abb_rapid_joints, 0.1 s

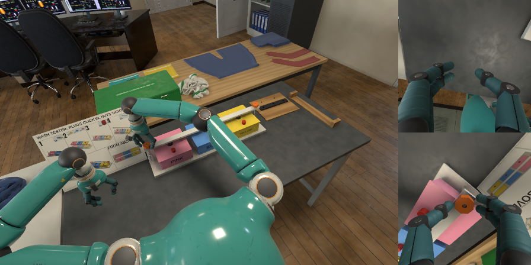R joints 141 25 -84 52 111 -97 17, 570 67 146, 0 0 -100, 75 66 0, 42, tips 0 -30 146, 12 29 146, -12 29 146. L joints 134 99 -72 127 -59 101 -19, 372 276 166, 0 0 -100, 17 -98 0, 38, tips 0 28 146, 12 -27 147, -12 -27 147. Torso joints 336. Base. Camera -137 56 850, 66 -24 -71, -43 -90 -9
T_ROB_R: MoveAbsJ [140.8,24.6,-83.9,52.2,110.5,-97.2,17.3], vmax, fine, tool0;
T_ROB_R: g_MoveTo 42.0;
T_ROB_R: Set_thumb [0.0,-30.3,145.9];
T_ROB_R: Set_index [11.5,28.8,146.5];
T_ROB_R: Set_middle [-11.5,28.7,146.4];
T_ROB_L: MoveAbsJ [134.0,99.3,-71.7,126.9,-59.2,101.4,-18.8], vmax, fine, tool0;
T_ROB_L: g_MoveTo 38.1;
T_ROB_L: Set_thumb [0.0,28.1,145.7];
T_ROB_L: Set_index [11.5,-27.2,146.8];
T_ROB_L: Set_middle [-11.5,-27.1,146.7];
Set_torso [336.3];
Set_base [0.0,0.0,0.0];

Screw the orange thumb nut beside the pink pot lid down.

T_ROB_R: MoveAbsJ [140.1,24.5,-82.5,52.5,109.2,-97.7,-8.3], vmax, fine, tool0;
T_ROB_R: g_MoveTo 42.1;
T_ROB_R: Set_thumb [0.0,-30.4,145.9];
T_ROB_R: Set_index [11.5,28.9,146.4];
T_ROB_R: Set_middle [-11.5,28.8,146.3];
T_ROB_L: MoveAbsJ [133.9,99.3,-71.8,127.0,-59.3,101.2,-18.8], vmax, fine, tool0;
T_ROB_L: g_MoveTo 38.4;
T_ROB_L: Set_thumb [0.0,27.6,145.7];
T_ROB_L: Set_index [11.5,-27.4,146.7];
Set_torso [337.5];
